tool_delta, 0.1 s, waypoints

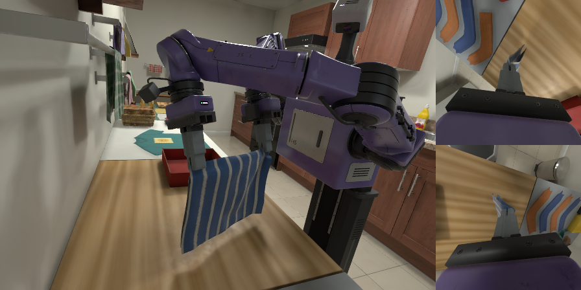R 145 170 568, 24 94 -26, 65 -35 -68, 2. L -24 168 407, 24 93 -27, -64 36 68, 2. Base. Camera 393, 3 30 95, 99 -11 0

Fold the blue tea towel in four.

R503531517492489526499 L489519498508511525498 B500500500
